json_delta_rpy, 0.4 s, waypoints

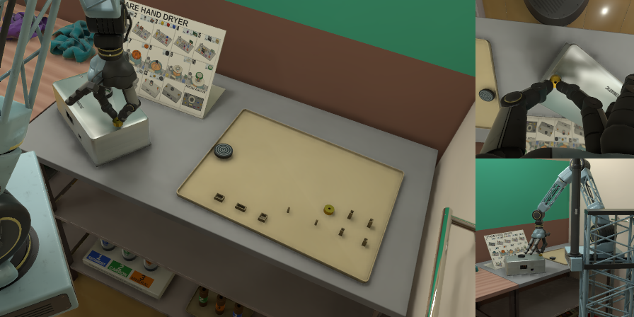R 392 388 1000, -2 -5 -100, -67 74 -2, 4, tips 0 -15 176, 30 125 157, 0 12 178, -30 122 160. Base. Camera 196 -561 1823, 37 59 -72, 89 -44 9

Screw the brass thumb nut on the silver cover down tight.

{"arm": {"position": {"x": 0.2, "y": 0.2, "z": -0.4}, "rotation": {"roll": 1.7, "pitch": 1.6, "yaw": 46.5}, "thumb": {"thumb_x": 0.0, "thumb_y": -0.7, "thumb_z": -0.4}, "index": {"index_x": 0.0, "index_y": 0.3, "index_z": 0.1}, "middle": {"middle_x": 0.0, "middle_y": 0.1, "middle_z": -0.2}, "ring": {"ring_x": 0.0, "ring_y": 4.0, "ring_z": -4.0}}}
